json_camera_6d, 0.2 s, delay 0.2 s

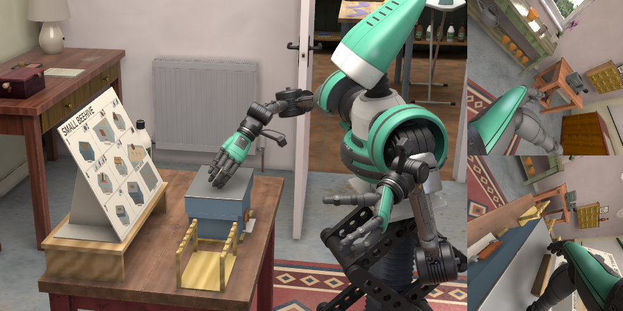R -34 64 2043, -55 74 37, -17 34 -93, 96, tips 15 -20 119, 21 113 120, 5 113 122, -12 114 117, -27 106 101. L 207 133 1381, -98 21 -7, -20 -69 70, 96, tips 15 12 123, 21 -106 124, 4 -106 125, -13 -107 122, -28 -104 102. Base. Camera 952, 0 -93 -36
{"right": {"position": [-0.034, 0.064, 2.043], "rotation": [0.815, 0.575, 0.064, -0.168, 0.340, -0.925], "gripper": 0.096, "thumb": [0.015, -0.020, 0.119], "index": [0.021, 0.113, 0.120], "middle": [0.005, 0.113, 0.122], "ring": [-0.012, 0.114, 0.117], "little": [-0.027, 0.106, 0.101]}, "left": {"position": [0.207, 0.133, 1.381], "rotation": [-0.096, -0.695, -0.712, -0.198, -0.688, 0.698], "gripper": 0.096, "thumb": [0.015, 0.012, 0.123], "index": [0.021, -0.106, 0.124], "middle": [0.004, -0.106, 0.125], "ring": [-0.013, -0.107, 0.122], "little": [-0.028, -0.104, 0.102]}, "base": [0.000, 0.000, 0.000]}

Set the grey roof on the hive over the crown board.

{"right": {"position": [-0.032, 0.038, 2.033], "rotation": [0.815, 0.576, 0.063, -0.168, 0.340, -0.925], "gripper": 0.096, "thumb": [0.016, -0.020, 0.119], "index": [0.021, 0.113, 0.120], "middle": [0.005, 0.113, 0.121], "ring": [-0.012, 0.113, 0.118], "little": [-0.028, 0.109, 0.099]}, "left": {"position": [0.207, 0.133, 1.381], "rotation": [-0.096, -0.695, -0.712, -0.198, -0.688, 0.698], "gripper": 0.096, "thumb": [0.015, 0.012, 0.123], "index": [0.021, -0.106, 0.124], "middle": [0.004, -0.106, 0.125], "ring": [-0.013, -0.107, 0.122], "little": [-0.028, -0.104, 0.102]}, "base": [0.000, 0.000, 0.000]}
